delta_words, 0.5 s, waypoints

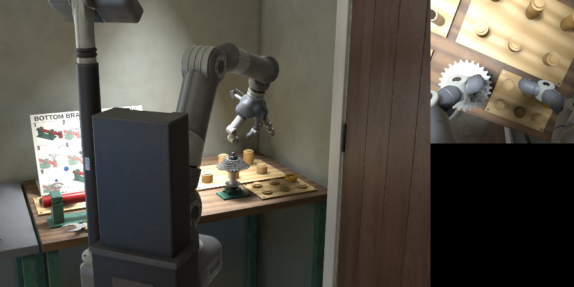R 94 503 1896, -23 93 29, 72 -4 70, 48, tips 0 -37 161, 30 124 157, 0 34 163, -30 124 157. Base. Camera 683, 0 26 96, 100 1 0

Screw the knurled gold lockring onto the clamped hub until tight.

R right 53 down 28 away 26 tipnear 3 ccw 38 tipright 6 open 1t500499499i500501500m500501499r500502499 B500500500
